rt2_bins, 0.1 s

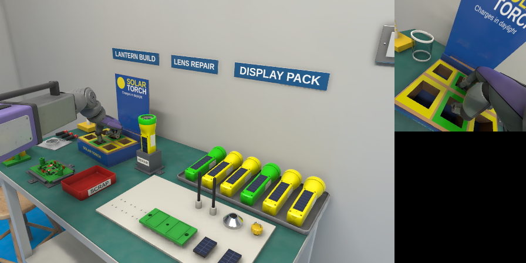R 677 391 48, -4 19 -98, 100 2 -4, 24, tips 16 27 122, 24 66 123, 6 67 123, -8 28 65, -17 31 57. Base. Camera 165 -515 490, 70 61 -37, 67 -75 2

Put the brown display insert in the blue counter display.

0 128 128 127 128 128 128 229 128 128 128 128 128 128 128 128 128 128 128 128 128 128 128 128 128 128
